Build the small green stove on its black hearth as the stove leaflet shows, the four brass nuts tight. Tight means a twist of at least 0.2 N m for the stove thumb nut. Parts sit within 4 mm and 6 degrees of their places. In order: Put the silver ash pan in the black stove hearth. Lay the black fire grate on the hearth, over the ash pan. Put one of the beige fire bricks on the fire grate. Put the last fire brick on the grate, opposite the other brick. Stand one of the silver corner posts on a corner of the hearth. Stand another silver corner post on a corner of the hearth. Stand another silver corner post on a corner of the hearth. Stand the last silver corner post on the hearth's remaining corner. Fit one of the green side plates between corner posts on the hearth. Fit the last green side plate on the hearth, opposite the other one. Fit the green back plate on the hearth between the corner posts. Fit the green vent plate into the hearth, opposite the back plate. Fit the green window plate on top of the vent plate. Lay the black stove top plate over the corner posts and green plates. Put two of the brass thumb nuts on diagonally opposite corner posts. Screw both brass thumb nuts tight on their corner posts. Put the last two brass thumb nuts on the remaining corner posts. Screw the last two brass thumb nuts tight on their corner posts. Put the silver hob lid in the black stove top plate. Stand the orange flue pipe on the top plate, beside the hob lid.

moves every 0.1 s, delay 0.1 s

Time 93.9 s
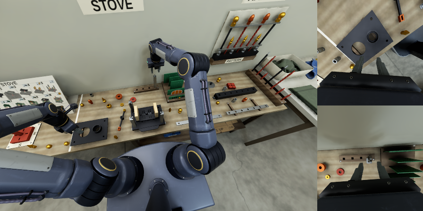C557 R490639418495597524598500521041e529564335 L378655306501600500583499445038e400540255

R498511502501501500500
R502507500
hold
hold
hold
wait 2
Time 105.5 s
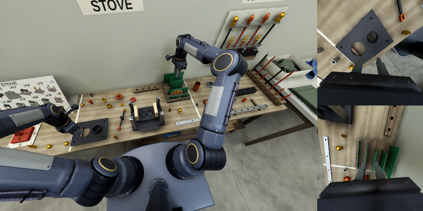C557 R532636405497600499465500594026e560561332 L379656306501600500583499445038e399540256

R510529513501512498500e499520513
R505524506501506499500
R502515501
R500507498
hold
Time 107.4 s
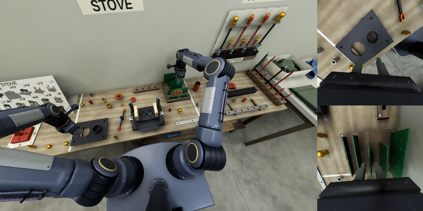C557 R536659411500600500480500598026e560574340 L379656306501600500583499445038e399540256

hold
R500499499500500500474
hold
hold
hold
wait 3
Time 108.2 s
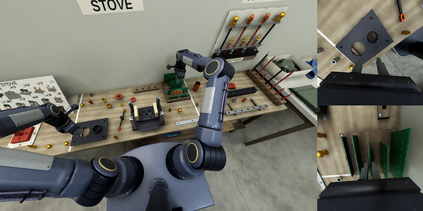C557 R536659411500600500480500598005e560574340 L379656306501600500583499445038e399540256

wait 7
R500491499
R500481498
R499466498500501500500
R498453497
R493447493499503500500
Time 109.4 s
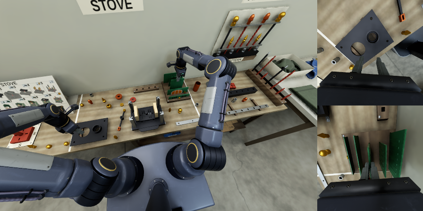C557 R536653410500600500481500598005e560571338 L379656306501600500583499445038e399540255

R488450489500506500500
R483456485501509500500
R479460480501512500500
R472463473500516500500
R465464467500519500500
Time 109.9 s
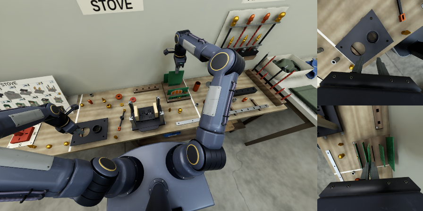C557 R527627402500600500498500600005e555556329 L379656306501600500583499445038e399540255

R460470463500521500500
R458474461500522500500
R457478459500523500500
R458481459500524500500
R457482460500524501500
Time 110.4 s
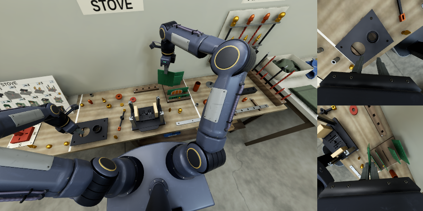C557 R507614385501600500534500594005e550546319 L379656306501600500583499445038e399540256

R456482459500524501500
R458482460500524500500
R458482460499524500500
R457483460499524500500
R457484459500524500500e480495491
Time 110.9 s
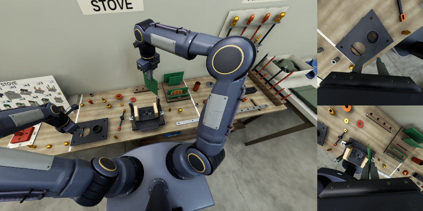C557 R483605363500600500572500570005e541539310 L379656306501600500583499445038e399540256

R457486459501524500500
R459489461500523501500
R462497464500521501500
R469505470500518500500
R479515479500513500500
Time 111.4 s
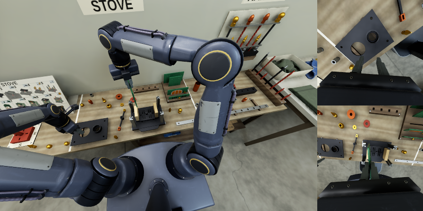C557 R460601342500600500594500533005e529537305 L379656306501600500583499445038e399540256

R487521486500508500500
R496518494500504500500
R500512498
R502505500
hold
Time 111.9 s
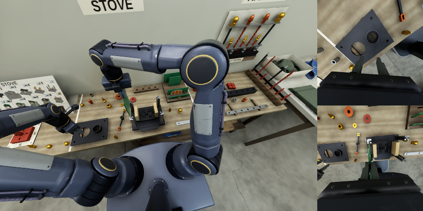C557 R453611336501600500598500519005e523538304 L379656306501600500583499445038e399540256

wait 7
R502497499
hold
hold
hold
hold
hold
hold
R501499499
R501500500501500501500
R501502500
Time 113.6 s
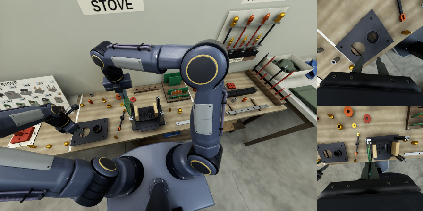C557 R453611336501600500598500519005e524538304 L379656306501600500583499445038e399540256

R502502500
R502502499
R501502499
R501502499
R501502499
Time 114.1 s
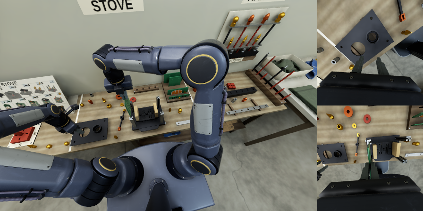C557 R453614336500600500598500519005e524538305 L379656306501600500583499445038e399540256

R501503499
R501503499
R502502499
R502502499
R501502499
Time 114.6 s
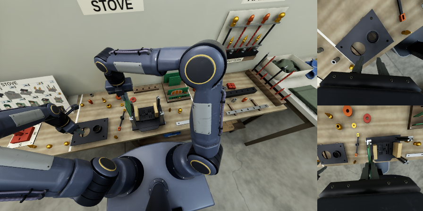C557 R453617336500600500598500520005e523539305 L379656306501600500583499445038e399540256

R501501499
R501500499
hold
hold
hold
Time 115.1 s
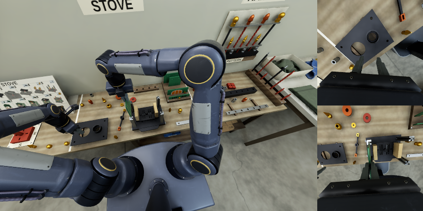C557 R453618336500600500598500519005e523539305 L379656306501600500583499445038e399540256

R501505499
R501515499
R501524499
R501529500
R501533499
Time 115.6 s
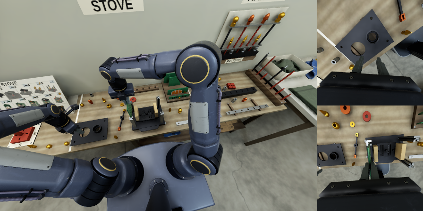C557 R453627336500600501598500519005e521540307 L379656306501600500583499445038e399540256

R502533499
R502531499
R501527500
R501520499
R501512499
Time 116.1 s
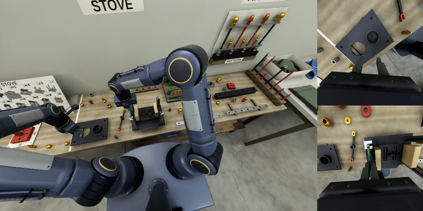C557 R453645336500600500598500519005e516544311 L379656306501600500583499445038e399540256

R501508499
R501505500
hold
hold
R501497499
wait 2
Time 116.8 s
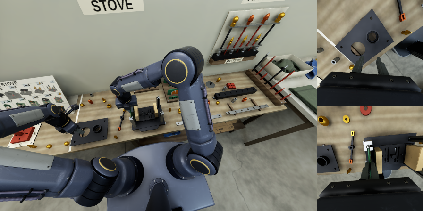C557 R453649336500600500598500519005e514546312 L379656306501600500583499445038e399540256

hold
R501499499500500500512
hold
hold
hold
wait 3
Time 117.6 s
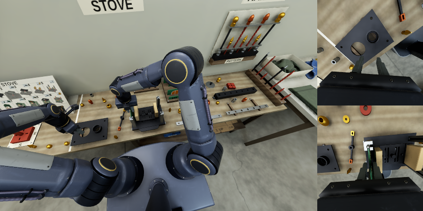C557 R453649336500600500598500519017e514546312 L379656306501600500583499445038e399540256

hold
hold
R502492500
R503484502500499501509
R510478509500495501500
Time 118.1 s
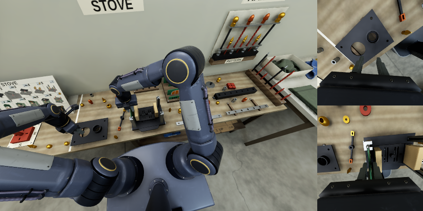C557 R453647336500600500598500520017e514546312 L379656306501600500583499445038e399540256

R520475519500490500500
R530480530500484500500
R538487539500479500500
R541494543500477500500
R544497546500476500500
